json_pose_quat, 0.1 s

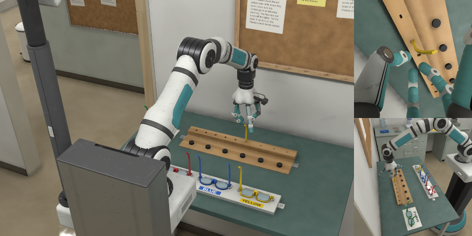R 687 -87 122, -9 -5 -99, -20 98 -3, 21, tips 0 -18 146, 113 -37 129, 11 15 146, -11 15 146, -113 -36 129. Base. Camera -775 -559 1146, 74 40 -55, 44 -89 -5
{"arm": {"position": [0.687, -0.087, 0.122], "rotation": [0.047, 0.101, -0.994, 0.019], "gripper": 0.021, "thumb": [0.000, -0.018, 0.146], "index": [0.113, -0.037, 0.129], "middle": [0.011, 0.015, 0.146], "ring": [-0.011, 0.015, 0.146], "little": [-0.113, -0.036, 0.129]}, "base": [0.000, 0.000, 0.000]}

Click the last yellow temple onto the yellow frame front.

{"arm": {"position": [0.683, -0.091, 0.112], "rotation": [0.054, 0.105, -0.993, 0.019], "thumb": [0.000, -0.019, 0.146], "middle": [0.011, 0.014, 0.146], "little": [-0.113, -0.037, 0.129]}}
